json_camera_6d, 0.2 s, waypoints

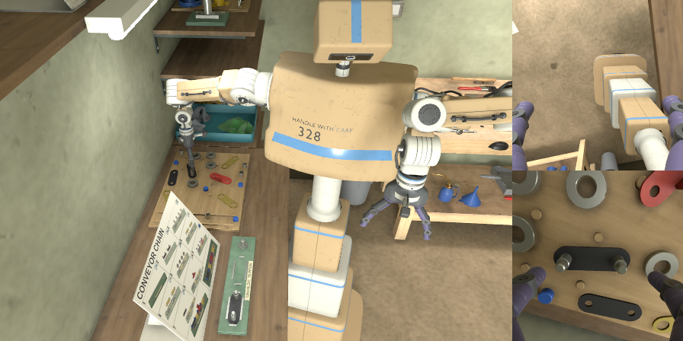R -293 -48 1790, 2 78 62, 25 60 -76, 104, tips 0 -61 146, 0 60 147. L 337 140 967, 1 78 63, -96 -18 23, 126, tips 0 75 146, 0 -74 147. Base. Camera 1160, 0 -78 -63
{"right": {"position": [-0.293, -0.048, 1.790], "rotation": [0.969, -0.166, 0.182, 0.245, 0.600, -0.761], "gripper": 0.104, "thumb": [0.000, -0.061, 0.146], "index": [0.000, 0.060, 0.147]}, "left": {"position": [0.337, 0.140, 0.967], "rotation": [-0.295, 0.600, -0.743, -0.956, -0.181, 0.233], "gripper": 0.126, "thumb": [0.000, 0.075, 0.146], "index": [0.000, -0.074, 0.147]}, "base": [0.000, 0.000, 0.000]}

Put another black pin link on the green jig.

{"right": {"position": [-0.297, -0.051, 1.799], "rotation": [0.970, -0.157, 0.188, 0.244, 0.605, -0.758], "gripper": 0.104, "thumb": [0.000, -0.061, 0.146], "index": [0.000, 0.060, 0.147]}, "left": {"position": [0.337, 0.140, 0.967], "rotation": [-0.294, 0.600, -0.744, -0.956, -0.181, 0.233], "gripper": 0.126, "thumb": [0.000, 0.075, 0.146], "index": [0.000, -0.074, 0.147]}, "base": [0.000, 0.000, 0.000]}
